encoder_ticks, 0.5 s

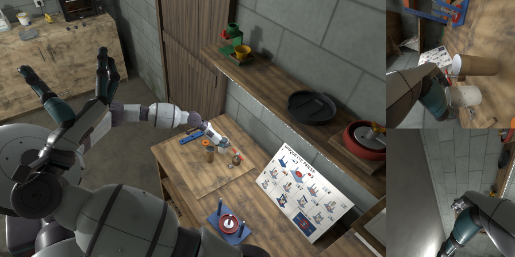R joints 124 31 -23 140 -128 83 6, 231 -13 1047, 1 80 60, 100 2 -5, 119, tips 21 -14 152, 30 130 154, 6 130 155. L joints 76 51 -76 76 109 -28 -100, 878 307 118, 71 4 -71, -7 100 0, 34, tips 21 -19 153, 22 -92 155, 9 -54 80. Torso joints 541. Base. Camera 248 -516 1331, 31 61 -73, 89 -46 -1
3454,2400,1789,3645,590,2988,2120,119,21,-14,152,30,130,154,6,130,155,2909,2627,1179,2913,3291,1731,908,34,21,-19,153,22,-92,155,9,-54,80,541,0,0,2048

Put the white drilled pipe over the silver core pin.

3455,2400,1788,3645,590,2988,2120,119,21,-14,152,30,130,154,6,130,155,3018,2657,1061,3104,2985,1780,1334,20,22,-37,150,24,-74,151,9,-56,78,540,0,0,2048
